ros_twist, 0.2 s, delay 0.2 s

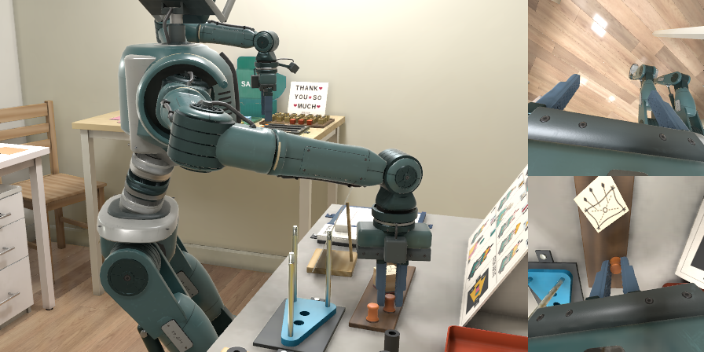R 379 -514 31, 0 0 -100, 98 -18 0, 17. L 263 403 184, 0 0 -100, 0 -100 0, 110. Base. Camera 102 -1405 473, 8 96 -25, 100 -8 0

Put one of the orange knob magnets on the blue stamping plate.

right_twist: {linear: {x: 0.010, y: 0.027, z: 0.149}, angular: {x: 0.00, y: 0.00, z: 0.00}}
right_gripper: {position: 0.014}
left_twist: {linear: {x: 0.000, y: 0.000, z: 0.000}, angular: {x: 0.00, y: 0.00, z: 0.00}}
left_gripper: {position: 0.110}
cmd_vel: {linear: {x: 0.000, y: 0.000}, angular: {z: 0.00}}
